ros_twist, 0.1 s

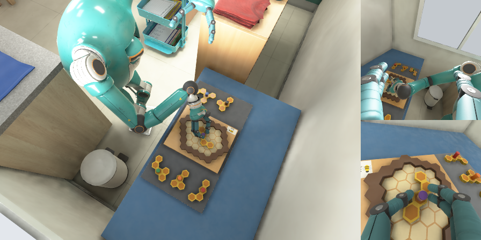R 545 -309 63, 42 -61 -67, -61 -74 29, 27, tips 0 -23 146, 12 21 146, -12 21 147. L 425 -73 460, -17 -94 -29, -98 11 19, 126, tips 0 75 145, 12 -74 147, -12 -74 147. Base. Camera 491 -636 1017, -7 36 -93, 98 19 0

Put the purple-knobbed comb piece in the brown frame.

right_twist: {linear: {x: 0.000, y: -0.002, z: -0.003}, angular: {x: -0.04, y: 0.04, z: -0.06}}
right_gripper: {position: 0.027}
right_thumb: {thumb_x: 0.000, thumb_y: 0.000, thumb_z: 0.000}
right_index: {index_x: 0.000, index_y: 0.000, index_z: 0.000}
right_middle: {middle_x: 0.000, middle_y: 0.000, middle_z: 0.000}
left_twist: {linear: {x: 0.000, y: 0.000, z: 0.000}, angular: {x: 0.00, y: 0.00, z: 0.00}}
left_gripper: {position: 0.126}
left_thumb: {thumb_x: 0.000, thumb_y: 0.000, thumb_z: 0.000}
left_index: {index_x: 0.000, index_y: 0.000, index_z: 0.000}
left_middle: {middle_x: 0.000, middle_y: 0.000, middle_z: 0.000}
cmd_vel: {linear: {x: 0.000, y: 0.000}, angular: {z: 0.00}}
